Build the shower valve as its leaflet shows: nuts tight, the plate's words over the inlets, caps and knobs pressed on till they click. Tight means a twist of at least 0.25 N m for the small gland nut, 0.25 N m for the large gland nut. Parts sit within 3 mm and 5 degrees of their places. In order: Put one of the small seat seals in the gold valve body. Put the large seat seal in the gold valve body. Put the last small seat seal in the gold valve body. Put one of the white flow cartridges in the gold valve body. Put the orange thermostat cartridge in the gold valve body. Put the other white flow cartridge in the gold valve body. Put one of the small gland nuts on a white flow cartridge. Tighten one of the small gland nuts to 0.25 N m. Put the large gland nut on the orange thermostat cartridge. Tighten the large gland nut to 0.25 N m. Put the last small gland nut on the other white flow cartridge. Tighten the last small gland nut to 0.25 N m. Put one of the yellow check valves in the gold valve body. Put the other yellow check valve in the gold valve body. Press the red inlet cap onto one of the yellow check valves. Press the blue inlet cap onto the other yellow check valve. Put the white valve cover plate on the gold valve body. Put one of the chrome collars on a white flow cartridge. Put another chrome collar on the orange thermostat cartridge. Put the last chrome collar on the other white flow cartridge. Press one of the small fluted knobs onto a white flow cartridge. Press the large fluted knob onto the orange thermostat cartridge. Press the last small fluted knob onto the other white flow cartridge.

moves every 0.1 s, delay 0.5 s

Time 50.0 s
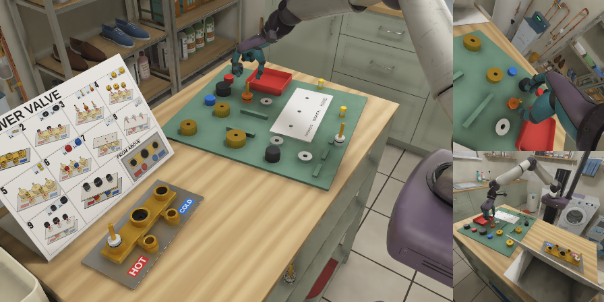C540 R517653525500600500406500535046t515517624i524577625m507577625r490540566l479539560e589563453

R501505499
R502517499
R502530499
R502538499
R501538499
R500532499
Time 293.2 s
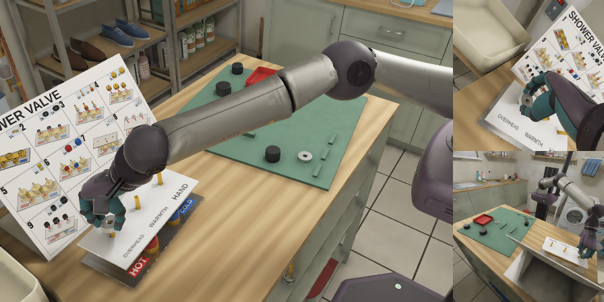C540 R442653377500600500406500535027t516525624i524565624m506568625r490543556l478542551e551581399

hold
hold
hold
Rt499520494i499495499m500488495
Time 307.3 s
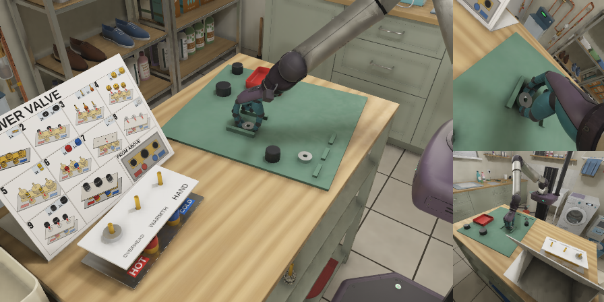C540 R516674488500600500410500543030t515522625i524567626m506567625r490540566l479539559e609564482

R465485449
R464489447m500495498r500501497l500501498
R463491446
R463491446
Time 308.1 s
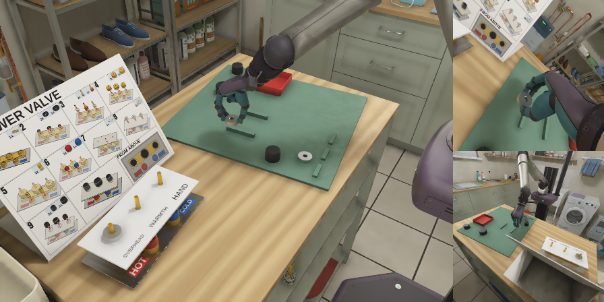C540 R502655468500600500410500543029t515523624i524567626m506567625r490540559l479540553e600553470

R463492447
R464491447
R464491447
R464491447
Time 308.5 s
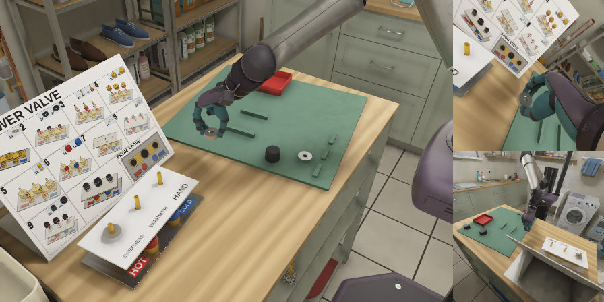C540 R487652447500600500410500543029t515523625i524567626m506567625r490542557l478542551e584556461

R464492447
R463492447
R464492447
R466493450
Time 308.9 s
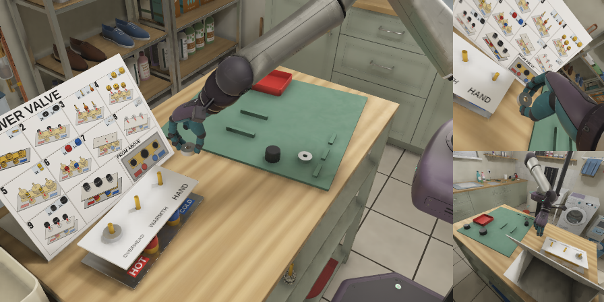C540 R476650431500600500410500543029t515523625i524567626m506566625r490542556l478542551e575559454

R474500460
R483507473t502517496m500496499
R492508487t502518496i498488497m500495499r500501500
Rt502517496i498489497m500496499
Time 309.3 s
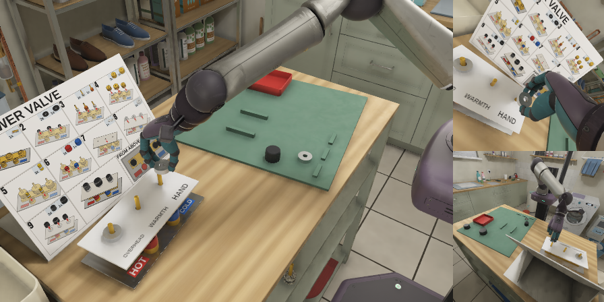C540 R462648412500600500410500543029t515523625i524567626m506566625r490542556l478542551e563566442

hold
R502499500
hold
hold
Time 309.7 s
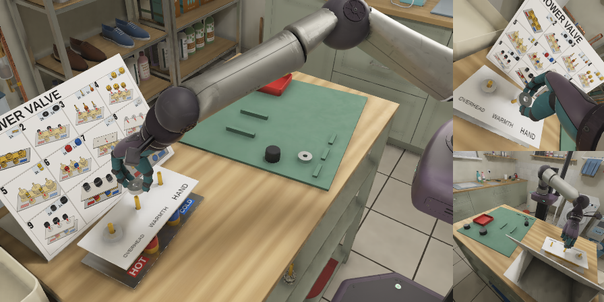C540 R452648397501600500410500543029t515523625i524567626m506567625r490542556l478542551e554575428

hold
hold
R502498501
hold
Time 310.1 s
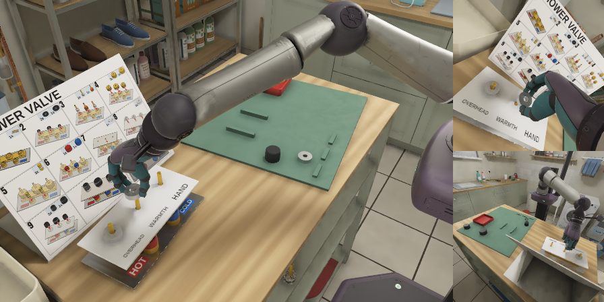C540 R451649396500600500410500543029t515523625i523568626m506567625r490543556l478542551e554575427

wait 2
R502504502
R503509503
R503513503
R503514501
R502519500
R502523500t501517496
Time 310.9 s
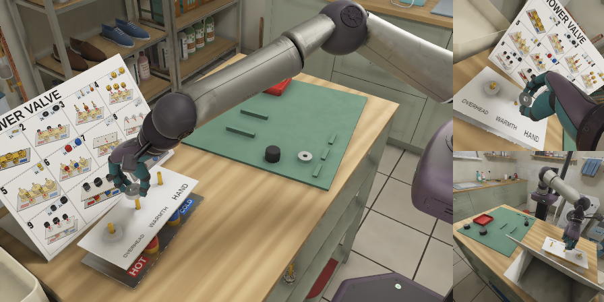C540 R451649396500600500410500543029t515523625i523568626m506567625r490543556l478542551e554575428

R502521500
R502515500
R501507500
hold
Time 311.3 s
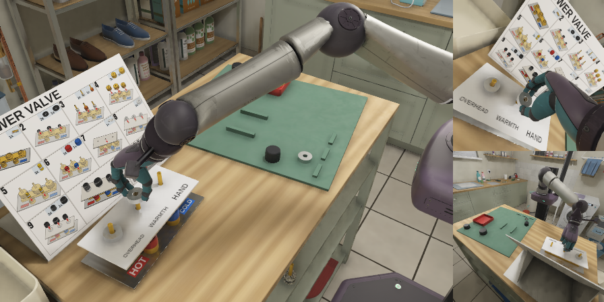C540 R452654397500600500410500543029t515523625i523568626m506567625r490543556l478542551e554577428

hold
hold
hold
R502500500
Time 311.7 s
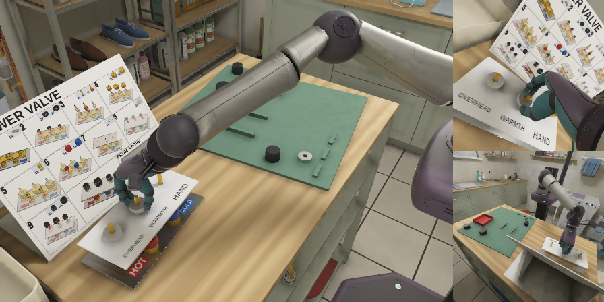C540 R452660397500600500410500543029t515523625i523568626m506567625r490543556l478542551e553580428

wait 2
Rt501508498i499494498m500498499
Rt500499500i500499500m500499500
R502499500t500498500i500502500m500502500
R502496500t500496500i500504500m500504500
R504483501t500491500i500512500m500512500r500499502l500499501
R509468503m500511500r500500504l501497503
R524465509t500496500i500507500m500507500r500499504l501498505
